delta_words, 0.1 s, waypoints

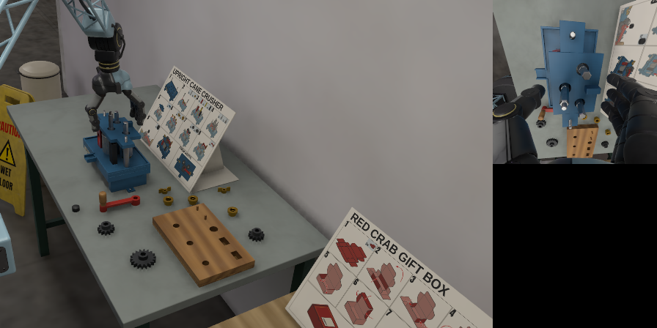R -338 782 1489, 7 100 5, 85 -9 53, 117, tips 0 -68 176, 30 66 179, 0 72 178, -30 66 178. Base. Camera 973, 5 52 85, 100 -10 0

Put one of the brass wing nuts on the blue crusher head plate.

R up 30 tipaway 0 close 1t500498500i500501500m500496500r500501500 B500500500
